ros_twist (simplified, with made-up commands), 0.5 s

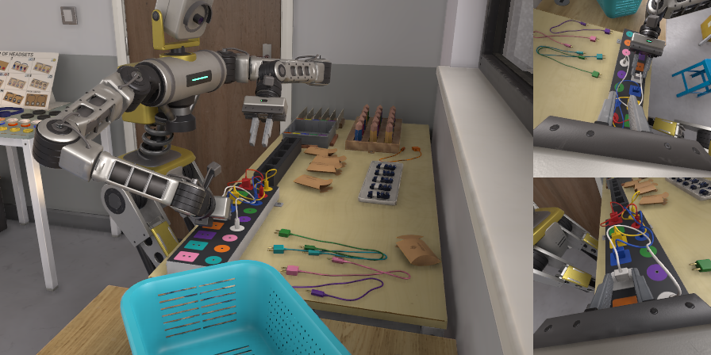R 315 -223 803, -20 84 -51, 97 24 0, 33. L 340 -67 949, 16 -65 -74, -97 -24 0, 22. Base. Camera 981 -1195 1320, -45 82 -34, 88 48 0

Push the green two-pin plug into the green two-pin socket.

right_twist: {linear: {x: 0.018, y: -0.070, z: 0.140}, angular: {x: -0.06, y: -0.01, z: 0.00}}
right_gripper: {position: 0.033}
left_twist: {linear: {x: 0.000, y: 0.000, z: 0.000}, angular: {x: 0.00, y: 0.00, z: 0.00}}
left_gripper: {position: 0.022}
cmd_vel: {linear: {x: 0.000, y: 0.000}, angular: {z: 0.000}}
